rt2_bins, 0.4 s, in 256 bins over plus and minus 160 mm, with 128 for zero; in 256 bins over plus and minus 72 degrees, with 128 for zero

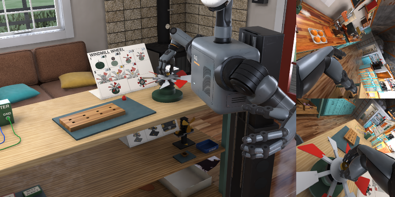R 68 -670 156, 1 0 -100, 92 39 1, 28, tips 17 26 123, 26 70 124, 6 71 124, -13 40 66. L 235 529 409, 89 -45 -1, -42 -84 34, 96, tips 17 13 122, 29 -106 124, 6 -107 125, -18 -107 121. Base. Camera 623 1163 772, -21 -90 -38, -97 24 -3

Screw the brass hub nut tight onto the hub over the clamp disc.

0 128 128 128 128 128 128 233 130 147 122 127 118 126 128 119 125 128 128 124 128 128 128 128 128 128 0 128 128 128 128 128 128 128 128 128 128 128 128 128 128 128
